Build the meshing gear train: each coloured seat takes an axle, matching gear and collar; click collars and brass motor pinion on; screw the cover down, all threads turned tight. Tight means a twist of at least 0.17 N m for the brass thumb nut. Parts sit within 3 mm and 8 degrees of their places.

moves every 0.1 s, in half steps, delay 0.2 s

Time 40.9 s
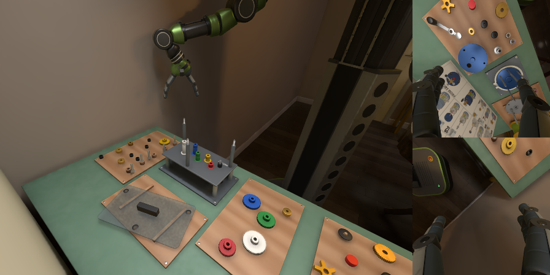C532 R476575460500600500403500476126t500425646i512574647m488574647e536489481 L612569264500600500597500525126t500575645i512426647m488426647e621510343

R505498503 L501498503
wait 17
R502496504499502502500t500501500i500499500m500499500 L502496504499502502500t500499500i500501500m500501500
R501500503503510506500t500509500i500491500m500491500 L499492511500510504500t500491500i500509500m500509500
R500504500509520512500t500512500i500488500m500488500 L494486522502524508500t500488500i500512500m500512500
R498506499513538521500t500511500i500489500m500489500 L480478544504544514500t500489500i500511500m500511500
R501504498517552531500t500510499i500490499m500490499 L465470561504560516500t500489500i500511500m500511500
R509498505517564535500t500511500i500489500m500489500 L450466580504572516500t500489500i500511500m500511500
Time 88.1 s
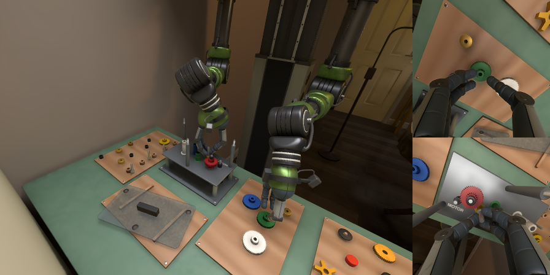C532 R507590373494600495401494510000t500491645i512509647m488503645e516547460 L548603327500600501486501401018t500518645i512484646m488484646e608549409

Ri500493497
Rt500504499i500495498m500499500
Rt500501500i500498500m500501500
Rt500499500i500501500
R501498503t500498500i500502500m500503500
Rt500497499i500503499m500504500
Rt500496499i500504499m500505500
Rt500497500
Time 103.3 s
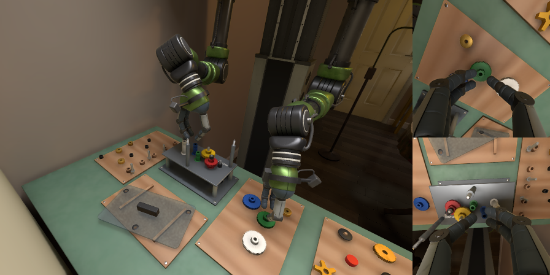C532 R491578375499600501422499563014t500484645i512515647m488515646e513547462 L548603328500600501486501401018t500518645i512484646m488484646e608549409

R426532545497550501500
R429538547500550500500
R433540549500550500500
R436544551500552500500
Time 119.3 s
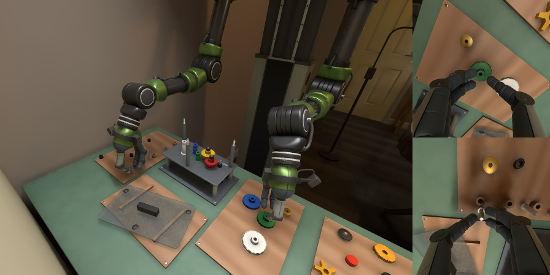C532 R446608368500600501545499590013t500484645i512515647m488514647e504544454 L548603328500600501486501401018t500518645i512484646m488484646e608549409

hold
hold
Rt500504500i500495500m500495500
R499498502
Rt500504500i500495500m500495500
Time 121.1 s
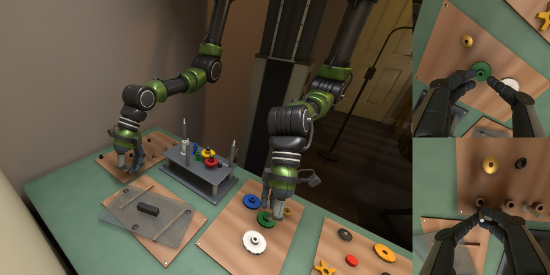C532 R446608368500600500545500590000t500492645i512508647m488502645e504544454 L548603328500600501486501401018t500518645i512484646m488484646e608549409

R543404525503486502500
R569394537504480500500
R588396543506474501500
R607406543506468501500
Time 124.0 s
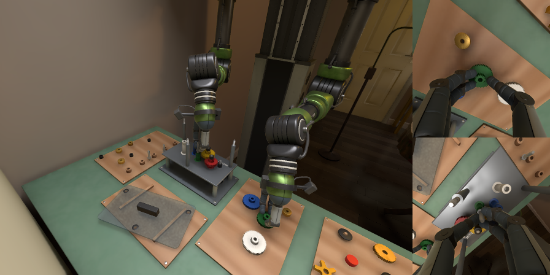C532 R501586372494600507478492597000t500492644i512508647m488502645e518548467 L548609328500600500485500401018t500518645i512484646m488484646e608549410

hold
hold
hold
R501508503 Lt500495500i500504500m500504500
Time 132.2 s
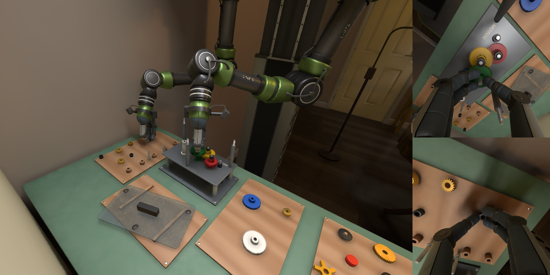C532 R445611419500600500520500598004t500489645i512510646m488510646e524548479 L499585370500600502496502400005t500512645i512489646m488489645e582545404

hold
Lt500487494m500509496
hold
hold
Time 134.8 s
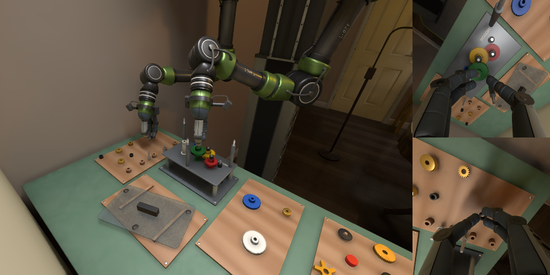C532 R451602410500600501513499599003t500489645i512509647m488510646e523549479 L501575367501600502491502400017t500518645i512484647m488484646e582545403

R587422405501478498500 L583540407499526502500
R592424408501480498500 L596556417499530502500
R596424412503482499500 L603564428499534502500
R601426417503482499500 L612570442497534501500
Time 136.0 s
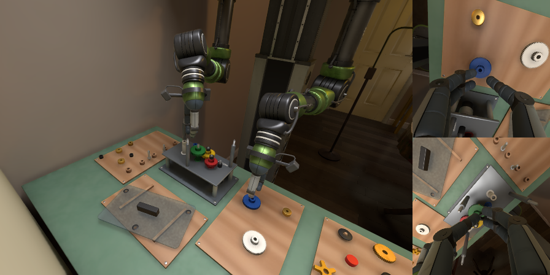C532 R497574371499600504480495598003t500489645i512509647m488510646e516548464 L540602342500600501451501413017t500518645i512483646m488483646e614548415

hold
hold
Rt500506498i500493497m500494498
hold
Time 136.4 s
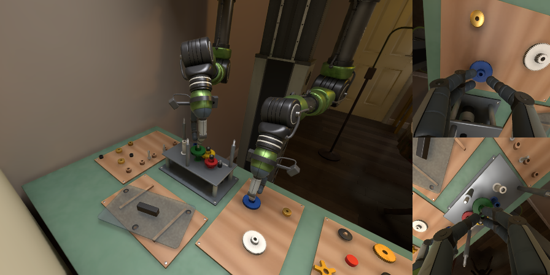C532 R499577370499600505478495598003t500489645i512509647m488510646e517548464 L541603342500600501450501413017t500518645i512483646m488483646e614548415

hold
hold
R499500502
R498500503
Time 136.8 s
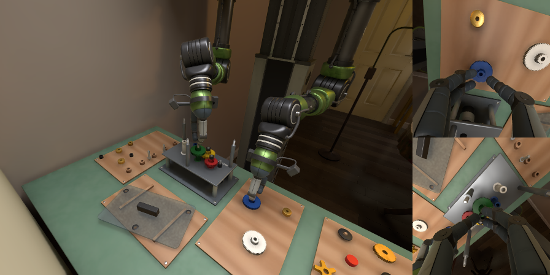C532 R499577370500600504478496598003t500489645i512509646m488509646e517548464 L541603342500600501450501413017t500518645i512483646m488483646e614548415

hold
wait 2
R501504503495500504500
R500510504492500507500
R501514505
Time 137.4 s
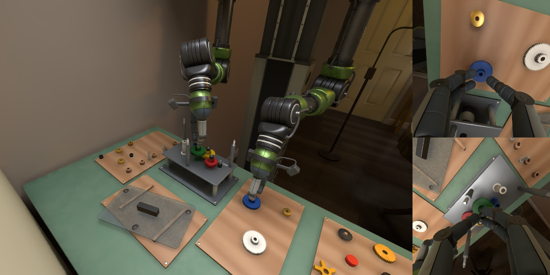C532 R499578370500600504478496598003t500489645i512509646m488509646e517548465 L541603342500600501450501413017t500518645i512483646m488483646e614548415

R502514504495500504500
R501514503
R501514503
R499514502
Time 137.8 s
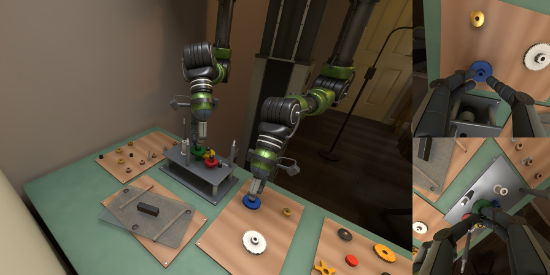C532 R499580370496600501479499598003t500489645i512509646m488509646e518548468 L541603343500600501450501413017t500518645i512483646m488483646e614548415

R499510502
R502506501
hold
hold
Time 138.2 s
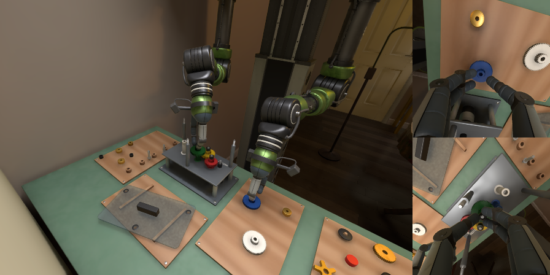C532 R499582370496600501479498598003t500489645i512509646m488509646e518548468 L541603342500600501450501413017t500518645i512483646m488483646e614548415

R501500503
hold
hold
Rt500503499i500497499m500498499
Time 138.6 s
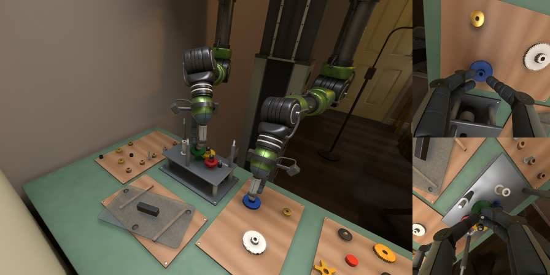C532 R499582370496600501479499598003t500489645i512509646m488509646e518548468 L541603342500600501450501413017t500518645i512483646m488483646e614548415

Rt500501500i500499500m500501500
Rt500499500i500502500m500502500
Rt500497500i500503500m500503500
Rt500496500i500504500m500504500
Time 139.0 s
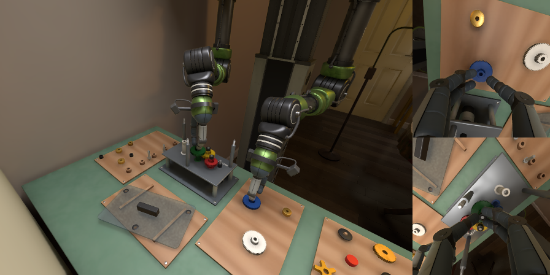C532 R499582370496600501479499598005t500488646i512510647m488510646e518548468 L541603342500600501450501413017t500518645i512483646m488483646e614548415

Ri500503500
Ri500503500
hold
Rm500501500
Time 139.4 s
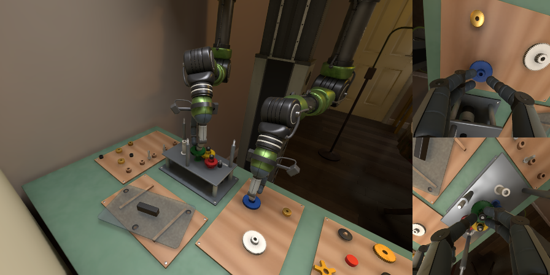C532 R499582370496600501479498598013t500484646i512514647m488514646e518548468 L541603342500600501450501413017t500518645i512483646m488483646e614548415

hold
R500494500
R500486500
R501480503
R504476505499500497500
R505480507
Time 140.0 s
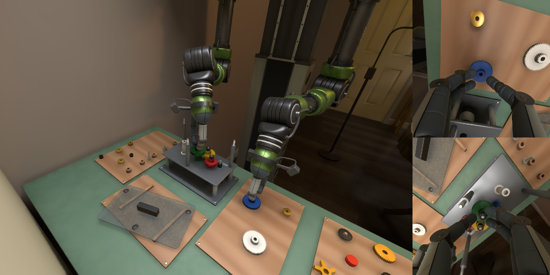C532 R499581370496600501478498598014t500484646i512515647m488515646e518548468 L541603342500600501450501413017t500518645i512483646m488483646e614548415

R507488508499500495500
R507494508499500495500
hold
hold
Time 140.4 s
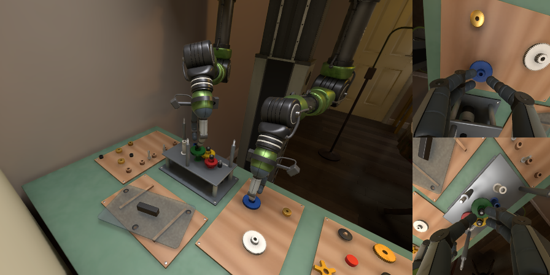C532 R500578371499600500478500598014t500484646i512515647m488515646e518548468 L541603342500600501450501413017t500518645i512483646m488483646e614548415

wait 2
Rt500506500i500495500m500495500
R503500502501500498500
R503502502t500506499i500495500
Rt500506500i500495500m500495500
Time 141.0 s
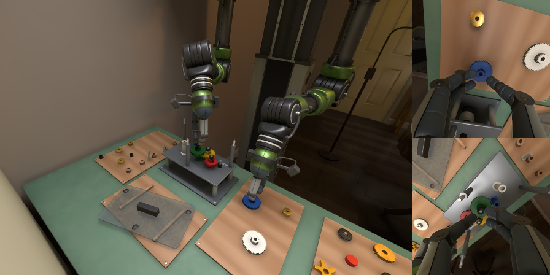C532 R500578371499600500478500598010t500486646i512513647m488513647e518548468 L541603342500600501450501413017t500518645i512483646m488483646e614548415

R501504503t500506500i500495500m500495500
R501506503i500495500m500495500
R501510503t500502499i500498499m500499499
R501514503t500505497i500495498m500496498
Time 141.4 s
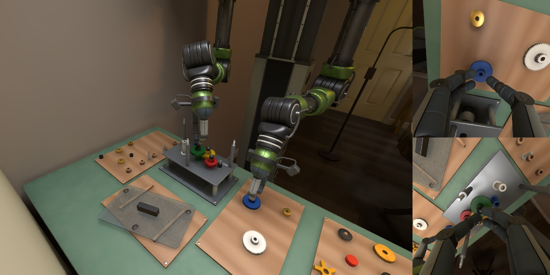C532 R500579371500600500478500598000t500494646i512507647m488507647e518548468 L541603342500600501450501413017t500518645i512483646m488483646e614548415

R501520505t500507497i500494498m500495498
R500528507
R499534509t500504499i500497499
R499540509m500497499
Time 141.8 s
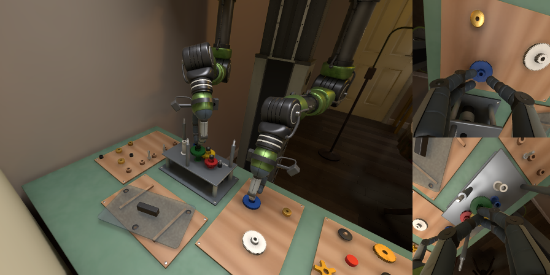C532 R500580371500600500478500598000t500497644i512504646m488505646e518548469 L541603343500600501450500413017t500518645i512483646m488483646e614548415

R499530506
R500516504
R501502503
R500492500
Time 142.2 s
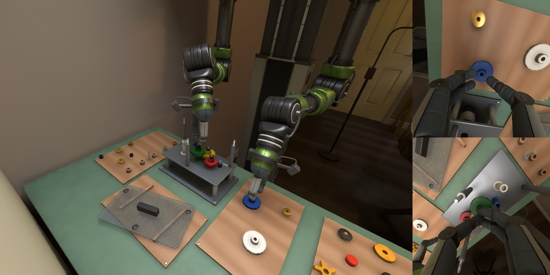C532 R500581372499600498479501598000t500497644i512506645m488505646e518548470 L541603343500600500450500413017t500518645i512483646m488483646e614548415

R500490500
R502490501
Rt500504498
Rt500505497i500495498m500496498
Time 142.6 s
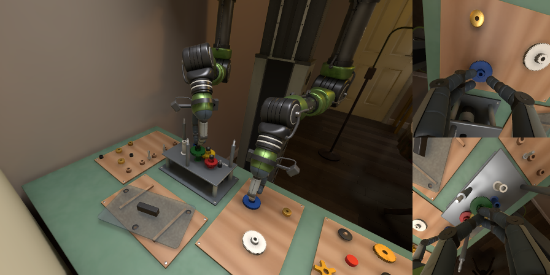C532 R500580371500600500478500598000t500497645i512505646m488505646e518548469 L541604342500600501450501413017t500518645i512483646m488483646e614548415

hold
Rt500505498
R498492503500498500500t500503499i500497499m500497499
R495482504500496500500t500497500i500502500m500502500
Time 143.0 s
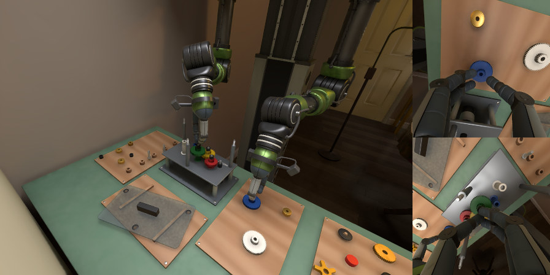C532 R500579372500600500478500598000t500497644i512504646m488505646e518548469 L541603343500600501450501413017t500518645i512483646m488483646e614548415

R482476515500488500500t500490501i500508501m500508501
R459480532500478500500t500489501i500510501m500509501
R439494546500468500500t500491501
R426508552498460499500
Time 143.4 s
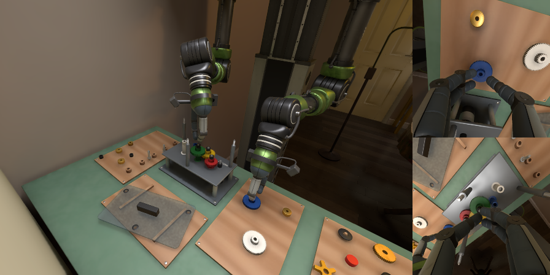C532 R498576373500600500473500596004t500489645i512510647m488510646e517548468 L541603342500600501450501413017t500518645i512483646m488483646e614548415

R422520548498454499500m500502500
R424528540500452500500
R430532529499452502500
R435534525500450500500
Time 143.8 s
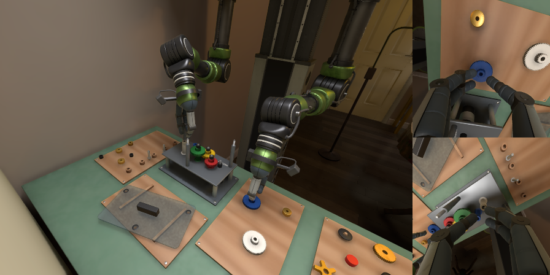C532 R486579381501600500451500587013t500485646i512515647m488514647e516548469 L541603343500600501450501413017t500518645i512483646m488483646e614548415

R438536520500450500500
R437536517500450500500
R436540514500452500500
R434542515500452500500
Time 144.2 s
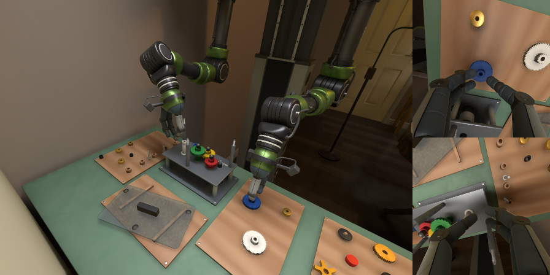C532 R475585384500600500429500571013t500484646i512515647m488514647e512548465 L541603342500600501450501413017t500518645i512483646m488483646e614548415

R431544516500452500500
R426546517499452502500
R430544518499458502500
R436538519500468500500
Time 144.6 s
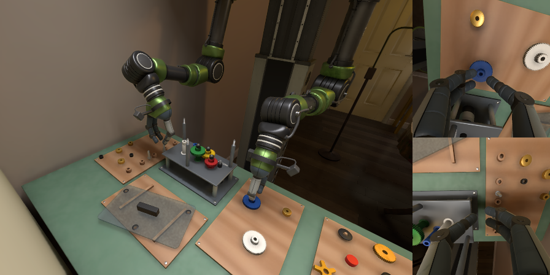C532 R465591386501600500415501552013t500484646i512515647m488515647e507546461 L541603342500600501450501413017t500518645i512483646m488483646e614548415

R454526515500478500500
R473514510
hold
hold
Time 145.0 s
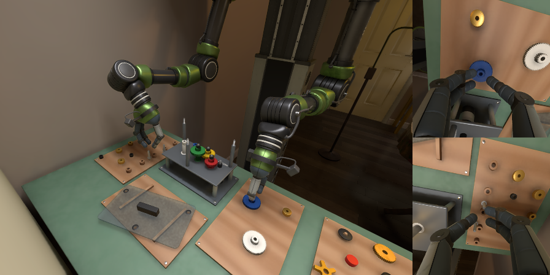C532 R455597389501600500407501536013t500484646i512515647m488515647e500544457 L541603342500600501450501413017t500518645i512483646m488483646e614548415

hold
R502498501
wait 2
R501506503
R501516503502502501500
R501530503
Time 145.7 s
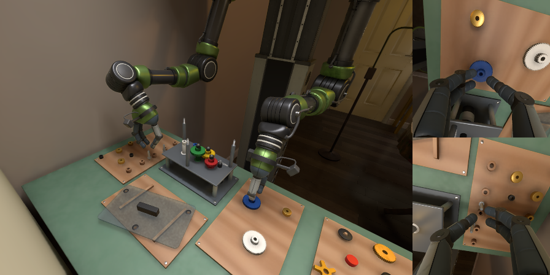C532 R454597389500600500406500535013t500484646i512515647m488515647e499544456 L541603343500600501450501413017t500518645i512483646m488483646e614548415

R502538501
R502542501
R502542501499500502500
R502536501
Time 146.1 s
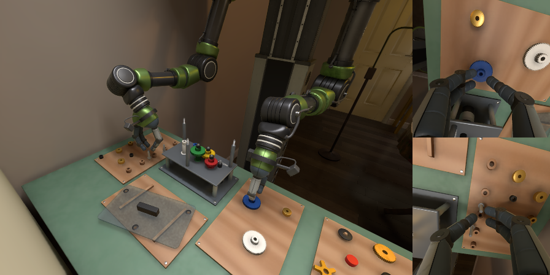C532 R454601389500600501407500535013t500484646i512515647m488515647e499544456 L541603343500600501450501413017t500518645i512483646m488483646e614548415

R502526501
hold
hold
hold
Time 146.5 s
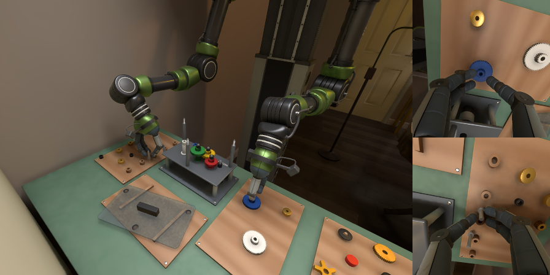C532 R454608389500600500406499535013t500484646i512515647m488515647e499544456 L541603342500600501450501413017t500518645i512483646m488483646e614548415

R501500503
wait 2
Rt500505500i500494500m500495500
hold
Rt500505500i500494500m500495500
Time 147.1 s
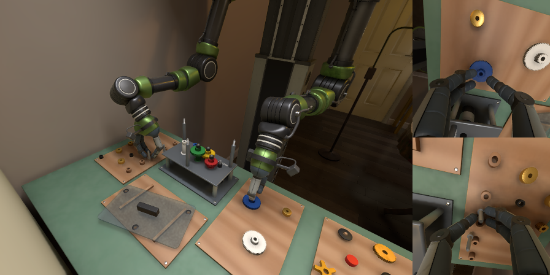C532 R454609389499600500407499535013t500485646i512514647m488514647e499544456 L541603343500600501450501413017t500518645i512483646m488483646e614548415

Rt500506500i500494500m500494500
Rt500506500i500494500m500495500
Rt500502499i500497498m500499499
Rt500504498i500494497m500498499
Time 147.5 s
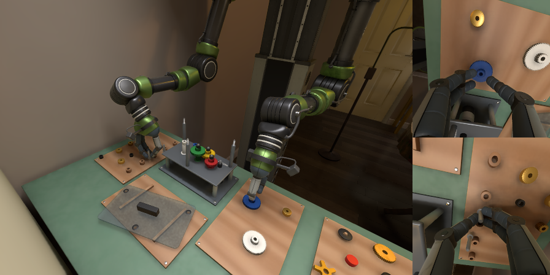C532 R454608389499600500407499535000t500491646i512509648m488507647e499544456 L541603343500600501450501413017t500518645i512483646m488483646e614548415

Rt500506496i500492496m500497498
hold
Rt500507497i500491496m500496498
Rt500506498
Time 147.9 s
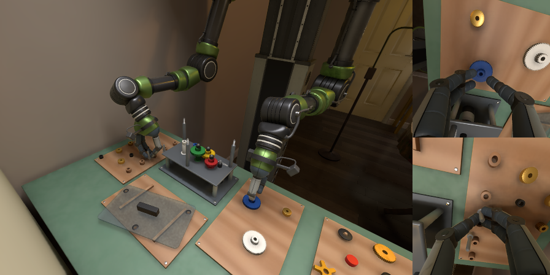C532 R454609389499600500407499535000t500492645i512509648m488506646e499544456 L541603342500600501450501413017t500518645i512483646m488483646e614548415

hold
hold
hold
hold
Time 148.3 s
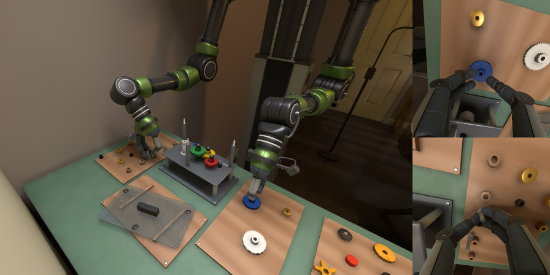C532 R454609389499600500406499535000t500493645i512509647m488506646e499544456 L541603343500600501450501413017t500518645i512483646m488483646e614548415

R504498500
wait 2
R504480500500502500500
R507460500500504500500
R521430496501506503500
R536406493500508504500
R561394491500510504500
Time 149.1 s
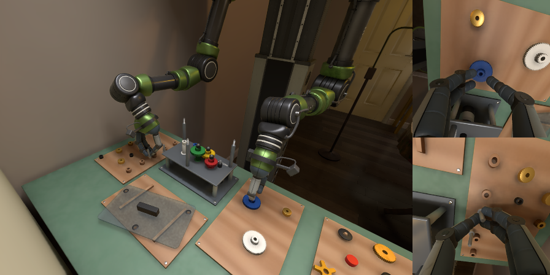C532 R455605389499600500407499537000t500492645i512509647m488504645e500544456 L541603342500600501450501413017t500518645i512483646m488483646e614548415

R580396488500510507500
R601406484500508507500
R614416482500506507500
R622428480499502506500
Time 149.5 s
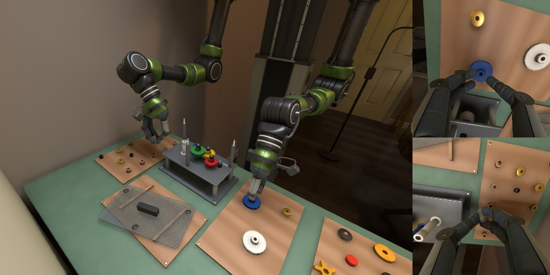C532 R464589387496600501409496541000t500492645i512509647m488503645e505546459 L541603343500600501450501413017t500518645i512483646m488483646e614548415

R625442479499500506500
R624464481500496504500
R614486482498494503500
R586510487499494502500
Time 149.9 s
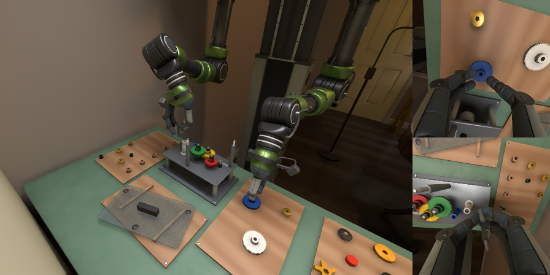C532 R486577383491600501410492542000t500492645i512509647m488503645e513547463 L541603342500600501450501413017t500518645i512483646m488483646e614548415

R555524492
R525524496
hold
hold
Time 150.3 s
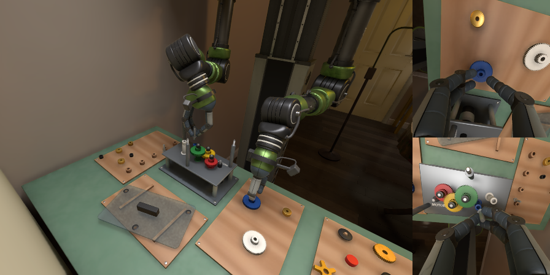C532 R497580381490599500409491540000t500492645i512509647m488503645e516548465 L541603342500600501450501413017t500518645i512483646m488483646e614548415

hold
R501500503
Rt500505498i500490496m500499500
hold
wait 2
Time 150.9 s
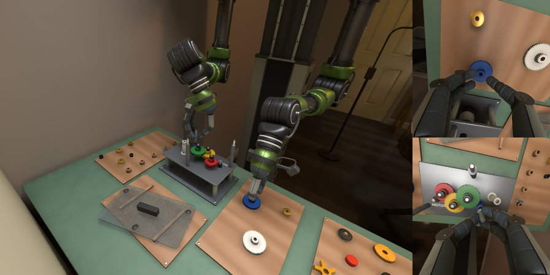C532 R497581381490600500409491540000t500492645i512509647m488503645e516548466 L541603342500600501450501413017t500518645i512483646m488483646e614548415

hold
R498506503497500501500 L499506502498498499500
R498510503 L499516502
R498516503498502499500 L499524502
R499514502 L501530503
R499516502498500499500 L502526501
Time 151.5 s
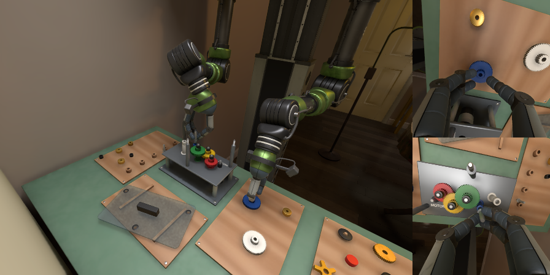C532 R497582381490600499409491540000t500492645i512509647m488503645e516548467 L541605342500600500451500413017t500518645i512483646m488483646e614548415

R499516502 L502522501
R501518503
R501518503
R498520503
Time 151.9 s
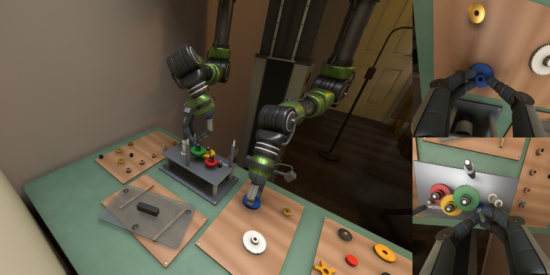C532 R497585381491600498409492540000t500492645i512509647m488503645e516548468 L541609342500600500451500413017t500518645i512483646m488483646e614548415

R498518503
R498512503
R498506503t500503500
R498502503
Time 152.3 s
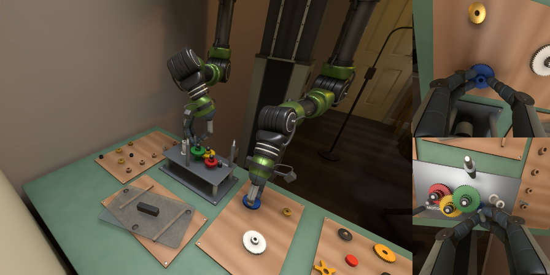C532 R497586381491600497409493540000t500493644i512509648m488503645e517548468 L541609343500600500451500413017t500518645i512483646m488483646e614548415

R499500502 Lt500501501
R501500503 L499500502
Rt500504499i500489495
hold
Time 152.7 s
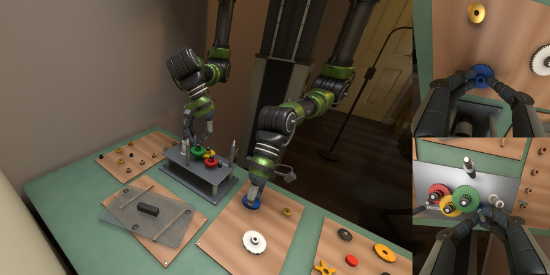C532 R497585381491600498409492540000t500492645i512509648m488503645e517548468 L541609342500600500451500413017t500517645i512483646m488483646e614548415

hold
Lt500502500
R501504503 Lt500495500i500505500m500504500
R499510502
R498518503 Li500505500m500504500
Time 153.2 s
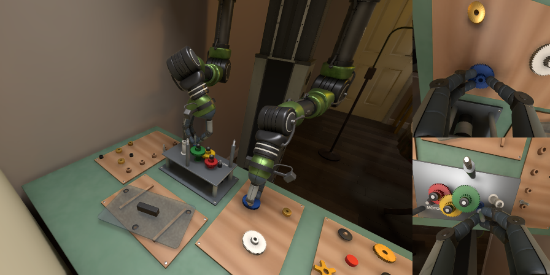C532 R497585381491600498409492540000t500492645i512509647m488503645e517548468 L541609342500600500451500413017t500517645i512483646m488483646e614548415

R498524503 Lt500495500i500505500m500505500
R495528504 Lt500497499i500502499m500502499
R494532506t500505498i500491497 Lt500492496i500506497m500506497
R493528505 Lt500486493i500510495m500510495
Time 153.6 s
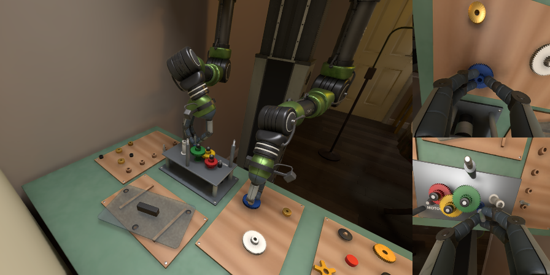C532 R497586381491600497409493540000t500494644i512509648m488503645e517548468 L541609343500600500451500413009t500513646i512488647m488487647e614548415

R495518504 Lt500485493i500511495m500512495
R495508504
R498500503 Lt500487494
R498498503
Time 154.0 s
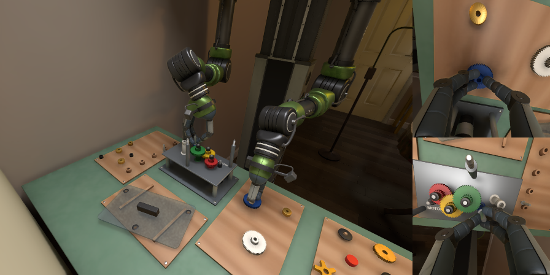C532 R497586381491600497409493540000t500494643i512510648m488503645e517548468 L541610343500600500451500413006t500511644i512489646m488487646e614548415

R499498502
hold
hold
Rt500504498i500494497
